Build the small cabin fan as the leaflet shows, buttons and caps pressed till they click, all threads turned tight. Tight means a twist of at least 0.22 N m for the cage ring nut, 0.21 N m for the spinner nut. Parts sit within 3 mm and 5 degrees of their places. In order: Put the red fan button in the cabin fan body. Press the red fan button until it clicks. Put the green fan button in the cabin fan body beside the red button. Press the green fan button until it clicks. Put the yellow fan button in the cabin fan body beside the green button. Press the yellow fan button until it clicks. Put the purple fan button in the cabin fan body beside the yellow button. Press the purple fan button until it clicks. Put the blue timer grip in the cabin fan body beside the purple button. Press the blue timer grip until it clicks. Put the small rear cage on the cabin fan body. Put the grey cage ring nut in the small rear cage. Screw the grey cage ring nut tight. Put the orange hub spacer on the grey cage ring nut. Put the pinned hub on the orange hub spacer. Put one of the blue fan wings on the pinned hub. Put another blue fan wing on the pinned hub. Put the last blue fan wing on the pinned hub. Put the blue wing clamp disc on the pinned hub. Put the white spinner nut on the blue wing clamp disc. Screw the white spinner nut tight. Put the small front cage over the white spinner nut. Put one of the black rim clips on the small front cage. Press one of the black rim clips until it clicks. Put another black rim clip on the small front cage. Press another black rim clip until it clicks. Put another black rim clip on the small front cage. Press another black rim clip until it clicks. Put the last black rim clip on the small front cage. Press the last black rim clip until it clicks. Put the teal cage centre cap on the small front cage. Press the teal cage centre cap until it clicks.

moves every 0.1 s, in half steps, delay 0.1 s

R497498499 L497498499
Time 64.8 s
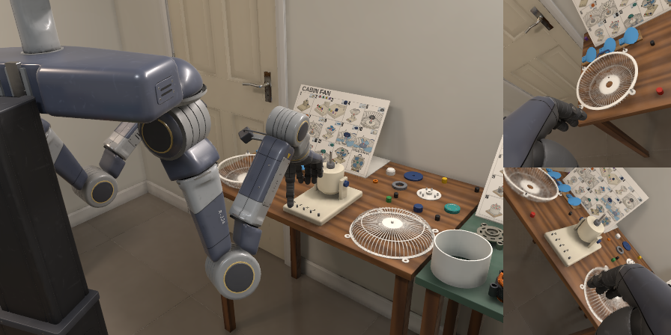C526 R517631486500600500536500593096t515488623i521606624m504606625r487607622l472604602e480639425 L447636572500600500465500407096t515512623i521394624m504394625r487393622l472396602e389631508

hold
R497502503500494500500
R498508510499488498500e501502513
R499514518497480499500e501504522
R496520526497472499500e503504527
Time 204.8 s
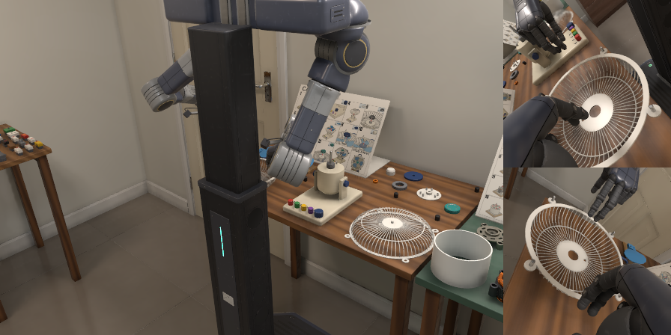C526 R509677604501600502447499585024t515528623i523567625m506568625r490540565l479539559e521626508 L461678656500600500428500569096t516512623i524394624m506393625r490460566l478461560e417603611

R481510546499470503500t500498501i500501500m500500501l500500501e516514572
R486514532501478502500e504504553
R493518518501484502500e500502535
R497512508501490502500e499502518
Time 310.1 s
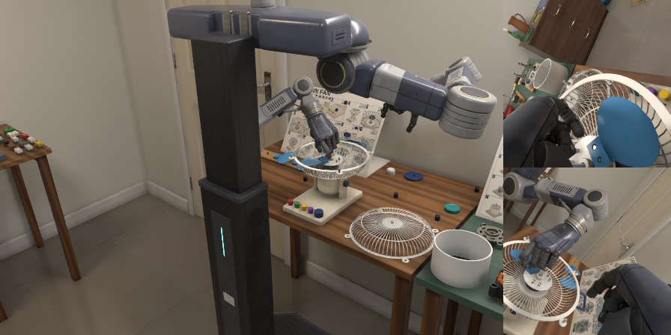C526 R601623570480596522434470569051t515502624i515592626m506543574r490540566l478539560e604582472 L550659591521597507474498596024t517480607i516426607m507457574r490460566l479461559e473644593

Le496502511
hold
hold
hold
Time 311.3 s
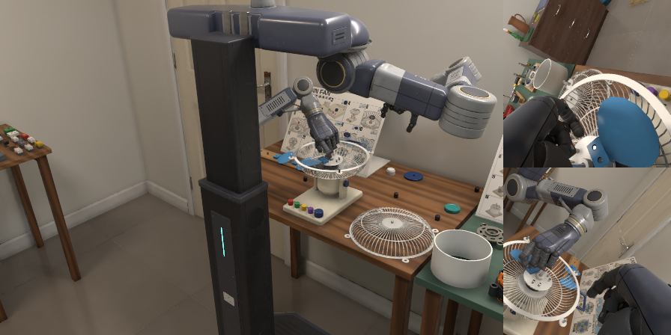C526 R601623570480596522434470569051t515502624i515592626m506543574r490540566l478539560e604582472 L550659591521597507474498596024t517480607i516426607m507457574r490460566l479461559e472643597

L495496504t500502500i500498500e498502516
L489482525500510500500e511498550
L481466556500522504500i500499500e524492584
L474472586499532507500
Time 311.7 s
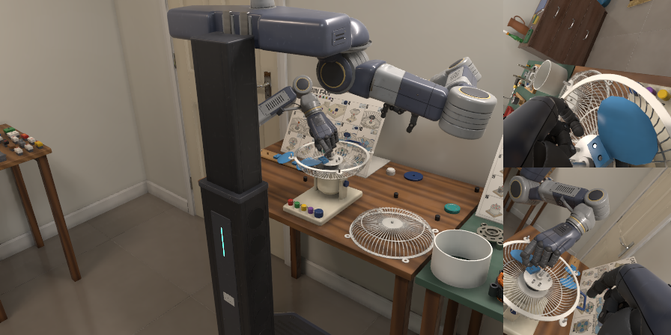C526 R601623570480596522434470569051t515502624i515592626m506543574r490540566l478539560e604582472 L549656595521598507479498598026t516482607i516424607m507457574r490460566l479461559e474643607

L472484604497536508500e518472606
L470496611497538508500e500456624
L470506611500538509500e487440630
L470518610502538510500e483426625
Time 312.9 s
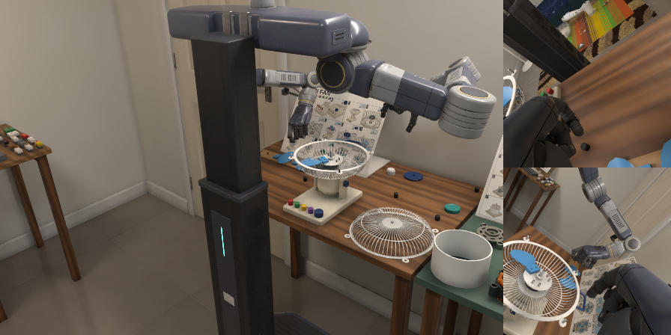C526 R601623570480596521434471569051t515502624i515592626m506543574r490540566l478539560e604582471 L534675659503600498558500582027t517482607i516424607m507457574r490460566l479461559e482605660

L496560521503522503500e543508488
L498548510505516502500
L497534503503512503500
L498518501
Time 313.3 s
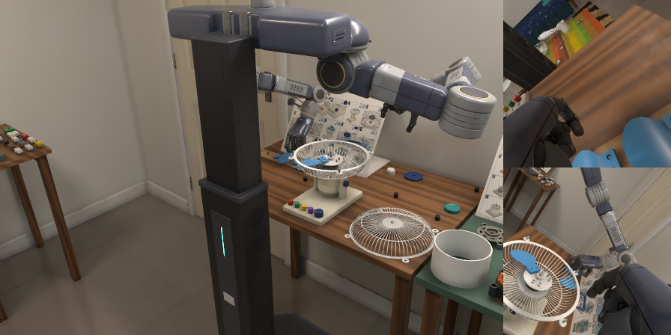C526 R601623570480596522434471569051t515502624i515592626m506543574r490540566l478539560e604582471 L533688664500600500570500572027t517482607i516424607m507457574r490460566l479461559e490607658

L497506499
hold
hold
L499514498501500497500
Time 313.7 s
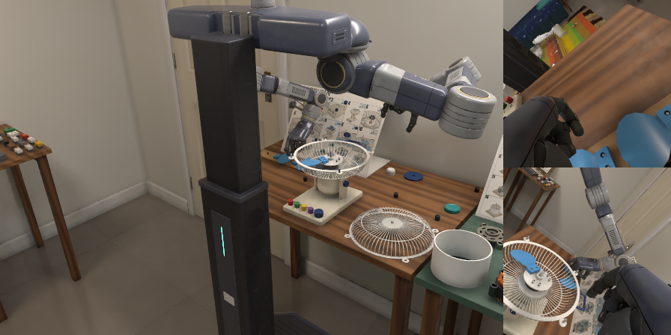C526 R601623570480596522434471569051t515502624i515592626m506543574r490540566l478539560e604582471 L533689664499600500570500571027t517482607i516424607m507457574r490460566l479461559e490607658

L501528497
L501536497
L499536498500502500500
L497532499
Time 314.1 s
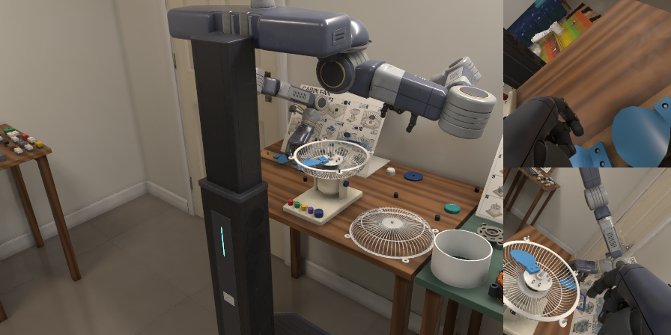C526 R601623570480596522434471569051t515502624i515592626m506543574r490540566l478539560e604582471 L534695663500600500570500571027t517482607i516424607m507457574r490460566l479461559e494610655

L497524499t500495499i500504500
L497514499i500505500
L497508499t500495500i500505500
Li500505500
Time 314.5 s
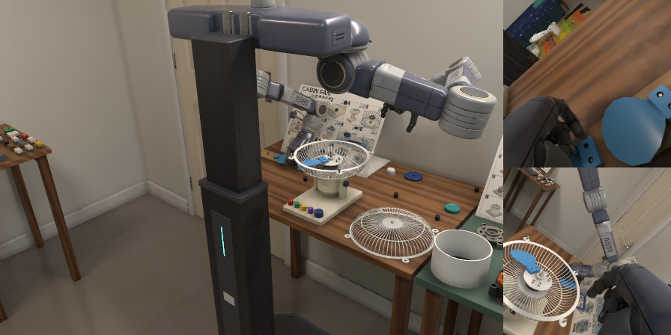C526 R601623570480596522434471569051t515502624i515592626m506543574r490540566l478539560e604582471 L534700663500600500571500571021t517478606i517428607m507457574r490460566l479461559e496611653

Lt500504500i501505500
Lt500504500i501505500
Lt500498499i500501499
Lt500493499i500503498m500500498r500499498l500499498
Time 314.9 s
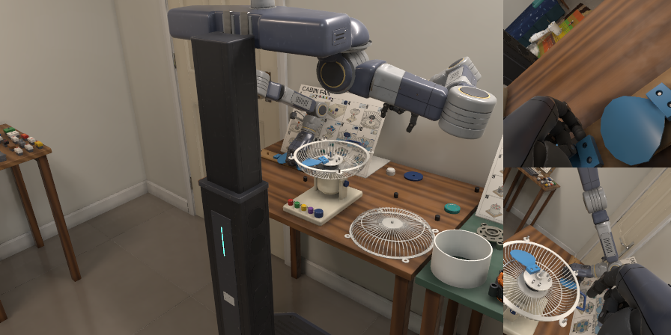C526 R601623570480596522434471569051t515502624i515592626m506543574r490540566l478539560e604582471 L534700663500600500571499571021t517481606i518433608m507457574r490460566l479461559e496612653

Lt501489498i501506497m500500497r500500497l501500497
Lt501492498i502508497m500500497l501500497
Lt501491498i502510497m500500497r500500497l501500497
L499496498500498500500m500500497r500500497
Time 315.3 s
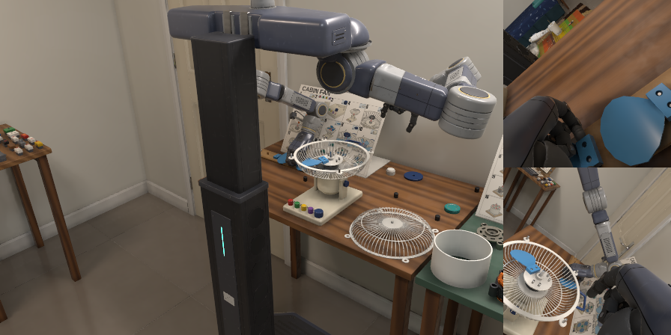C526 R601623570480596522434471569051t515502624i515592626m506543574r490540566l478539560e604582471 L534700663500600500571499571017t517477606i518432607m507457571r491460563l479461556e496611653

L497482499500492500500m500500497l500500498
L497462499500486500500t500491497i501510496m500500497r499500497l500500498
L498446496499476498500e464482522
L500432491499464498500m500500497r500499497l500499498
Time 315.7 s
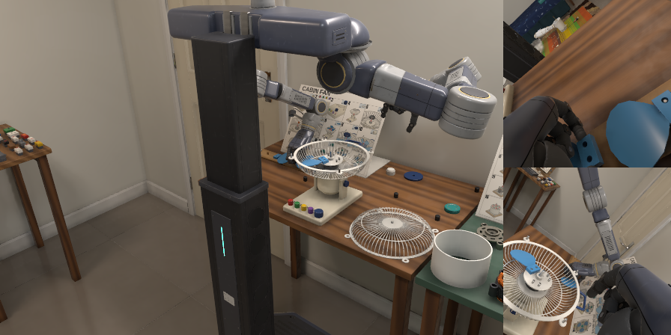C526 R601623570480596522434470569051t515502624i515592626m506543574r490540566l478539560e604582471 L534695663500600500565499576017t517477607i518432608m507456567r490460559l479461554e491609656

L504422483500456500500
L507416475498450501500
L510416467498448501500m500499498r499499499l500499499e445496509
L515420459500448500500e450498505
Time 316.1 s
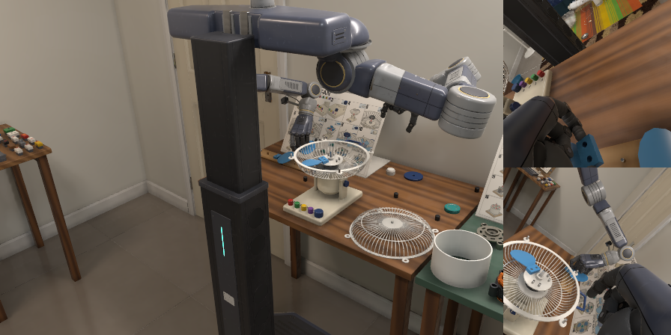C526 R600623570480596522434470569051t515502624i515592626m506543574r490540566l478539560e604582471 L535678659501600500535499594017t517477607i517432608m507456564r491459557l479460552e478608659

L518428451500448500500e455506496
L519434444497448499500r500499499l500499499e458514490
L523440438497448499500e464518487
L522444431498448501500e469520485
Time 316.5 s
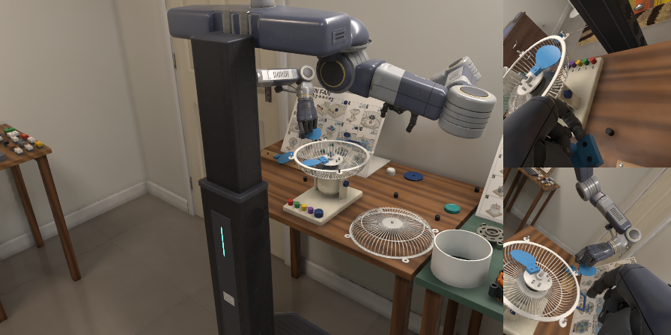C526 R600623570480596522434471569051t515502624i515592626m506543574r490540566l478539560e604582471 L540662648501600501497499600018t517477607i517432608m507455563r490458556l478458551e468610657

L523450429500448500500e472522482
L524454426500448500500e479522481
L523458424498448501500e485522480
L524462421497448499500e491522480
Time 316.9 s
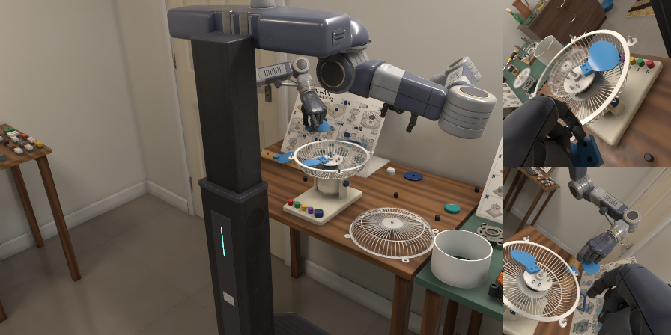C526 R601623570480596522434471569051t515502624i515592626m506543574r490540566l478539560e604582471 L546651632500600501459499591018t517477607i517432608m507455563r490458556l478458551e463615653

L526468421499448498500
L524474420500448500500
L525482419498448501500
L524492421497448499500
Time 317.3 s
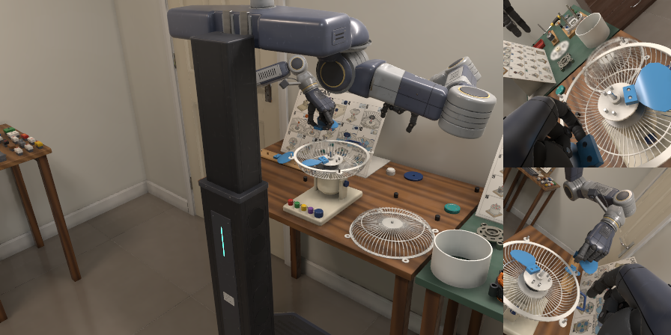C526 R601623570480596521434471569051t515502624i515592626m506543574r490540566l478539560e604582472 L553644613500600501424500564018t517477607i517432608m507455563r490458556l478458551e465620649

L520512432499454498500
L515530445500458500500
L509540466500464500500
L505540482499470498500
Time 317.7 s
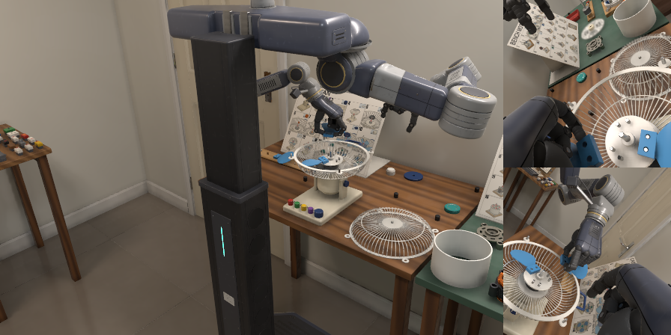C526 R601623570480596522434471569051t515502624i515592626m506543574r490540566l478539560e604582472 L557649601500600500408500540018t517477607i517432608m507455563r490458556l478458551e468628640

L502534495499478498500
L497526499500484500500
L496514502
hold
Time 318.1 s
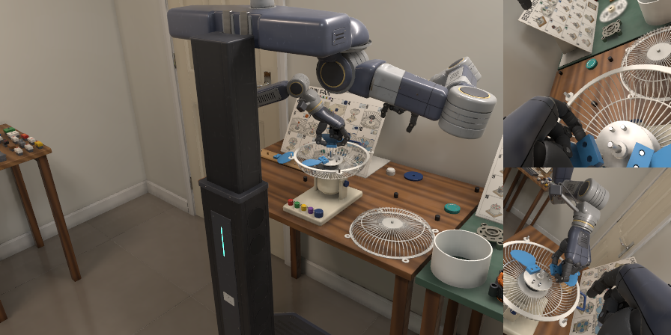C526 R601623570480596522434471569051t515502624i515592626m506543574r490540566l478539560e604582472 L558656600501600500403501525018t517477607i517432608m507455563r490458556l478458551e465632635

hold
L497500499
L496502500502498499500
L491514500502492499500
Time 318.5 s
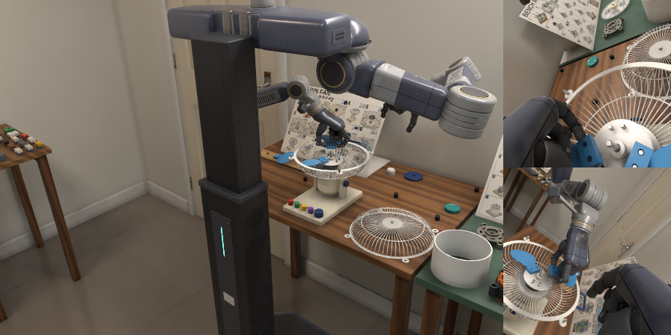C526 R601623570480596522434470569051t515502624i515592626m506543574r490540566l478539560e604582472 L558656600501600500403500525018t517477607i517432608m507455563r490458556l478458551e465632634

L487524501500488500500
L491520504
L497514503
L503510503
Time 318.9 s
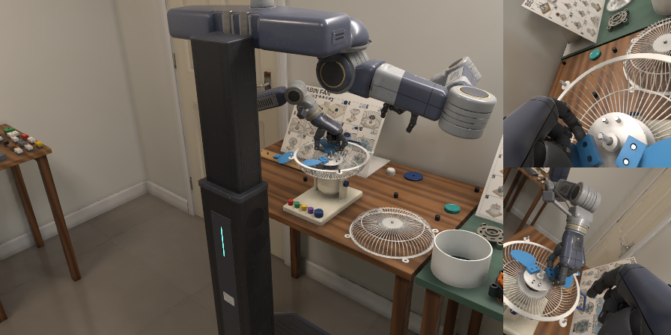C526 R600623570480596522434470569051t515502624i515592626m506543574r490540566l478539560e604582472 L557660600500600500402500519018t517477607i517432608m507455563r490458556l478458551e461632633

L503508503
L501508502
L497508499
hold
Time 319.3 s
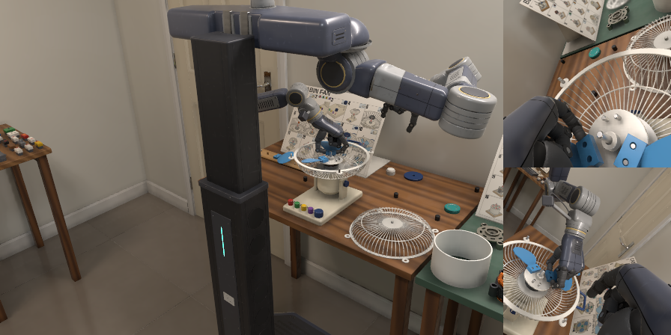C526 R601623570480596522434470569051t515502624i515592626m506543574r490540566l478539560e604582472 L557662601500600501402500520018t517477607i517432608m507455563r490458556l478458551e461632632

L496502500
hold
hold
L499500498500502500500
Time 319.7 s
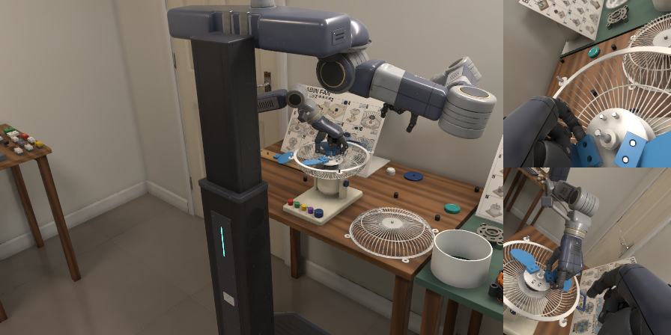C526 R601623570480596522434471569051t515502624i515592626m506543574r490540566l478539560e604582472 L557663601500600500402500520018t517477607i517432608m507455563r490458556l478458551e461632633

L501502497499506498500
L502502499499510498500t499491496r500499500
L500502500500510500500t499493497i501508497
Lt500498499i501503499
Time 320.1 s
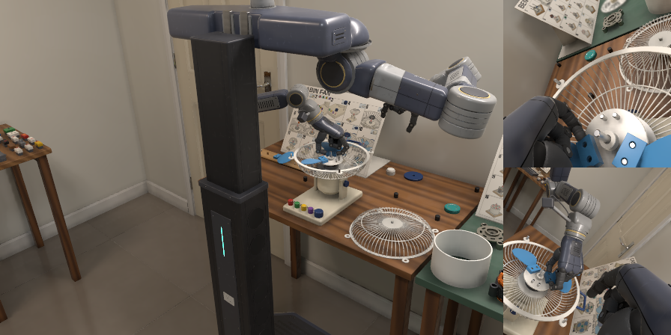C526 R601623570480596522434471569051t515502624i515592626m506543574r490540566l478539560e604582472 L558663601501600500403501525017t516476607i517432608m507455563r490457556l478458551e462631634

Lt501501500i500499500r500501500
Lt501503500i500498500
L497500499t500504501i500497500
Lt499505500i499496499
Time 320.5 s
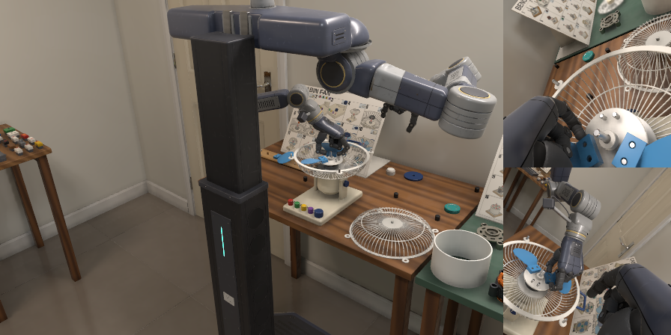C526 R601623570480596522434471569051t515502624i515592626m506543574r490540566l478539560e604582472 L558663601501600500403501526021t517479607i517430608m507455563r490458556l478458551e462631634

Lt499503499i499496499m500501505r500501504l500502504
Lt500500499m500500506l500501503
Lm500500506r500501507l501502505
Lm500500506
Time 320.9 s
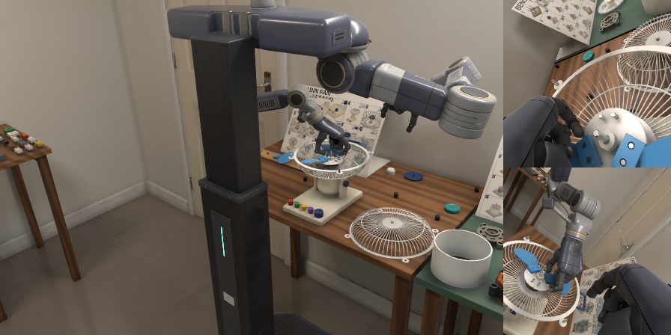C526 R601623570480596522434470569051t515502624i515592626m506543574r490540566l478539560e604582472 L558664601501600500403501526025t516481607i516426607m507456569r490459561l478460554e462631634

Lm500501505r500500504l500500502
Lr500500502l500500502
Lr500500502
L498496501t500502500i500498500l500500502
L496478502l500500502
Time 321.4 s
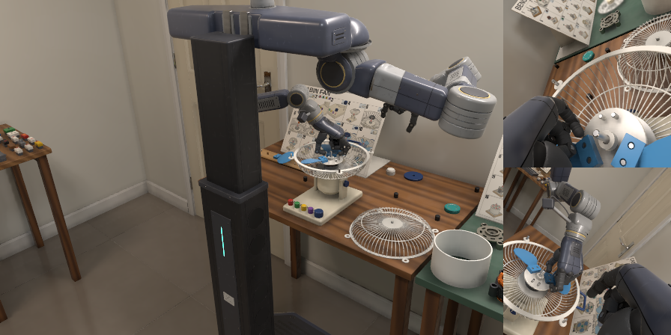C526 R601623570480596522434471569051t515502624i515592626m506543574r490540566l478539560e604582472 L558664601501600500403501526024t516481606i516426607m507457574r490460565l478460558e462631634

L493460503502498499500i500499500
L477454521504488498500
L458458545506478499500
L440474568508470499500
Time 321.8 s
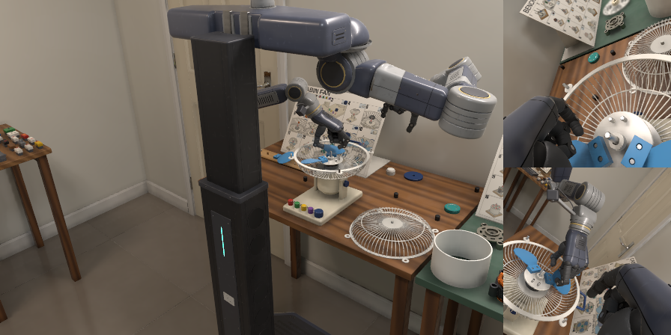C526 R601623570480596522434470569051t515502624i515592626m506543574r490540566l478539560e604582472 L555655604501600502402501520027t516483607i516424607m507457574r490460566l478460559e459630635

L432492584510466498500m500500501
L431508592509466500500
L434516594510466502500
L442522597510466502500
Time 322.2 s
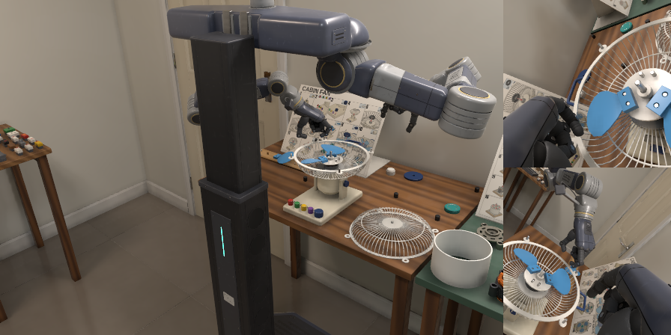C526 R600623570480596522434470569051t515502624i515592626m506543574r490540566l478539560e604582472 L541655623500600509400501495027t516483607i516424607m507457574r490460566l478460559e438622633

L446526596510468502500
L449532597510468502500e450464491
L451536598510466502500e464468498
L456540598510466502500e477470508
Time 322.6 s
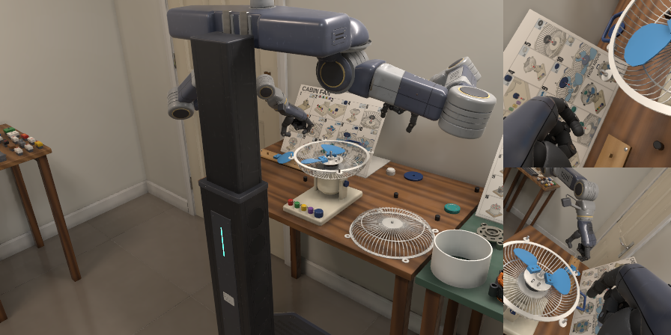C526 R601623570480596522434470569051t515502624i515592626m506543574r490540566l478539560e604582472 L527662647495598516406500466027t516483607i516424607m507457574r490460566l478460559e427615630

L460544598508468503500e490484507
L466548596509470505500e502506495
L468552591509470505500
L472554580508472503500
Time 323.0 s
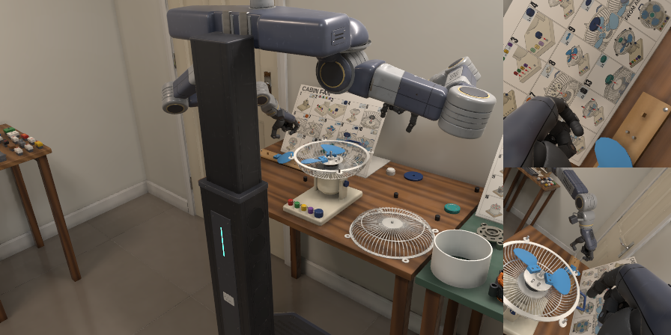C526 R600623570480596521434471569051t515502624i515592626m506543574r490540566l478539560e604582472 L520671666488597520415500447027t516483607i516424607m507457574r490460566l478460559e427615630

L478554569506476504500
L484550553506480504500
L490546537505484502500
L494538522503488503500
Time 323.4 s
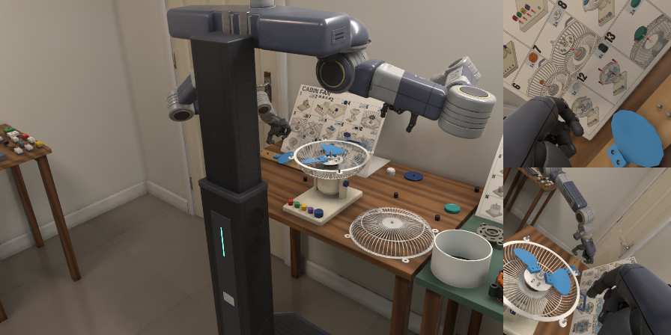C526 R600623570480596521434471569051t515502624i515592626m506543574r490540566l478539560e604582472 L515683680481596521425500433027t516483607i516424607m507457574r490460566l478460559e432621627

L496530511503490501500
L497516503
hold
hold
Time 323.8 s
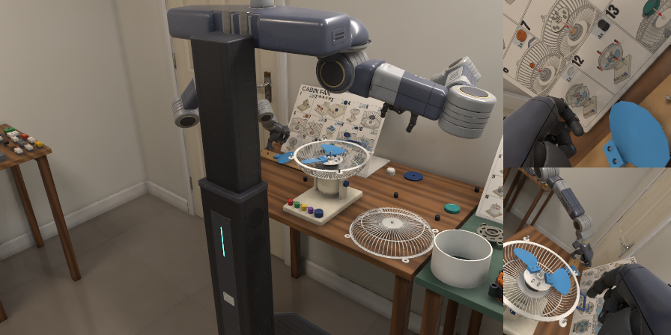C526 R601623570480596522434471569051t515502624i515592626m506543574r490540566l478539560e604582472 L515688683480596521429500429027t516483607i516424607m507457574r490460566l478460559e434624626

hold
hold
L499514498501500502500
L501530497
L501538497
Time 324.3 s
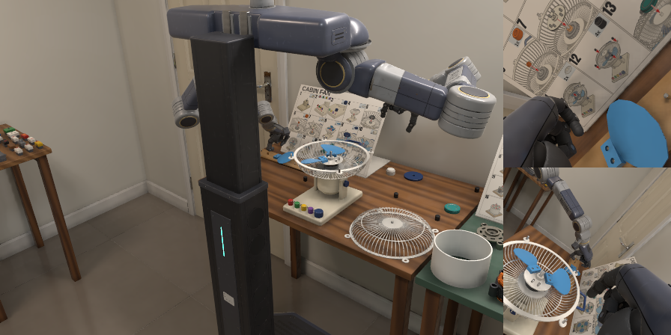C526 R600623570480596522434471569051t515502624i515592626m506543574r490540566l478539560e604582472 L515692683479595521429500429027t516483607i516424607m507457574r490460566l478460559e435625625

L499538498
L499532498
L499526498t500496500i500504500
L497516499t500495500i500505500
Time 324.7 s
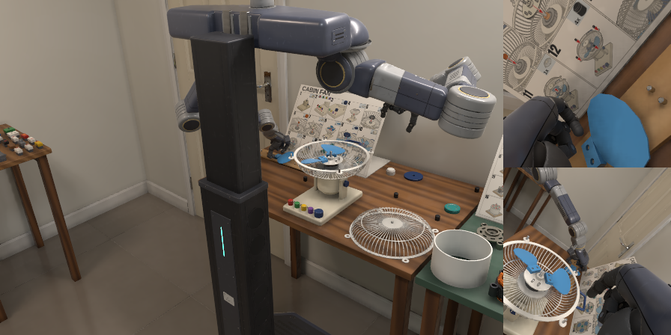C526 R601623570480596522434471569051t515502624i515592626m506543574r490540566l478539560e604582472 L515699683479595521429500429026t516482607i516425607m507457574r490460566l478460559e438628623

L498508501i500505500
Li501505500
Lt501498500i501505500
L497500499t500503500i501505500
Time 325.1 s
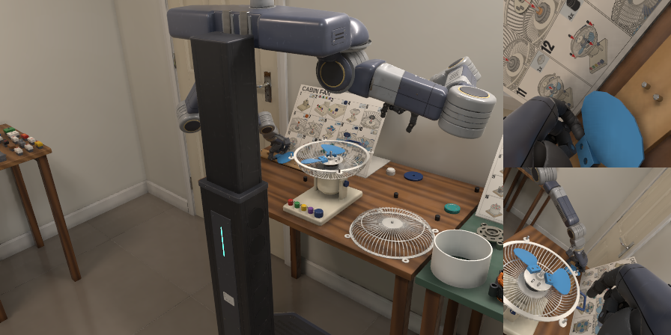C526 R600623570480596522434471569051t515502624i515592626m506543574r490540566l478539560e604582472 L515700683479595521429500429019t517478607i517431608m507457574r490460566l478460559e438628623

Lt500501499i500501499m500500499
Lt500496498i500504498m500500497r500500498l501500498
Lt500492498i501507497r500500497
Lt500492498m500500497l501500497
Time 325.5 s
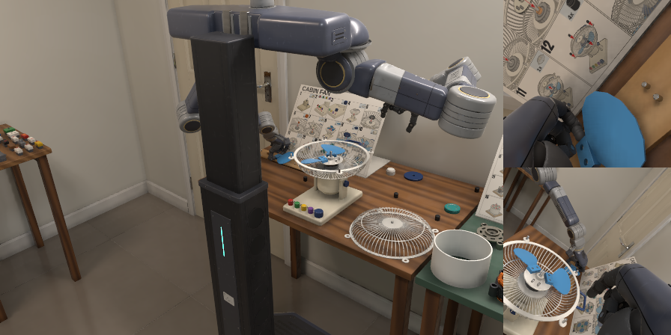C526 R601623570480596522434471569051t515502624i515592626m506543574r490540566l478539560e604582472 L515700683479595521429500429017t517477606i517432607m507457572r490460563l479460558e438628623

Lt501491498i502510497m500500497r500500497
L499496498i502511496m500500497r500500497l500500498
L499478498m500500497r500500497l500500498
L500456496t500492497m500500497r500500497l500499498
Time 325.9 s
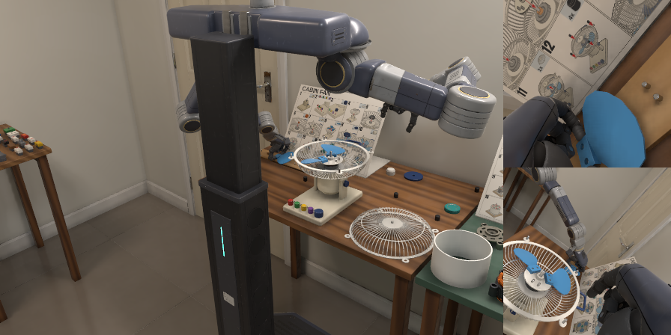C526 R601623570480596521434471569051t515502624i515592626m506543574r490540566l478539560e604582472 L515697683479595521429500429017t517477607i518432608m507457568r490460560l479460555e437627623

L506436480
L514422461m500500497r500499497l500499498e488490507
L523416442e497496503
L529416428e508506499
